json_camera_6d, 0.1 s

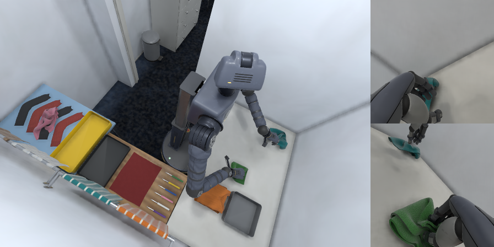R 405 376 1280, 14 36 92, 99 -7 -12, 11, tips 15 28 125, 22 53 127, 4 56 126, -12 58 121, -28 55 110. L 680 158 1325, 13 42 90, -97 -14 21, 28, tips 15 -25 125, 21 -69 125, 4 -68 125, -12 -68 122, -27 -71 109. Base. Camera 2085, 12 -37 -92
{"right": {"position": [0.405, 0.376, 1.280], "rotation": [-0.025, -0.929, 0.369, 0.990, -0.075, -0.122], "gripper": 0.011, "thumb": [0.015, 0.028, 0.125], "index": [0.022, 0.053, 0.127], "middle": [0.004, 0.056, 0.126], "ring": [-0.012, 0.058, 0.121], "little": [-0.028, 0.055, 0.110]}, "left": {"position": [0.680, 0.158, 1.325], "rotation": [-0.215, 0.895, -0.392, -0.967, -0.140, 0.212], "gripper": 0.028, "thumb": [0.015, -0.025, 0.125], "index": [0.021, -0.069, 0.125], "middle": [0.004, -0.068, 0.125], "ring": [-0.012, -0.068, 0.122], "little": [-0.027, -0.071, 0.109]}, "base": [0.000, 0.000, 0.000]}

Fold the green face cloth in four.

{"right": {"position": [0.408, 0.377, 1.281], "rotation": [-0.026, -0.929, 0.369, 0.990, -0.076, -0.123], "gripper": 0.000, "thumb": [0.015, 0.030, 0.124], "index": [0.021, 0.047, 0.125], "middle": [0.004, 0.049, 0.125], "ring": [-0.012, 0.054, 0.121], "little": [-0.027, 0.049, 0.109]}, "left": {"position": [0.680, 0.158, 1.325], "rotation": [-0.215, 0.895, -0.392, -0.967, -0.140, 0.211], "gripper": 0.028, "thumb": [0.015, -0.025, 0.124], "index": [0.021, -0.068, 0.125], "middle": [0.004, -0.068, 0.125], "ring": [-0.013, -0.068, 0.122], "little": [-0.028, -0.070, 0.109]}, "base": [0.000, 0.000, 0.000]}
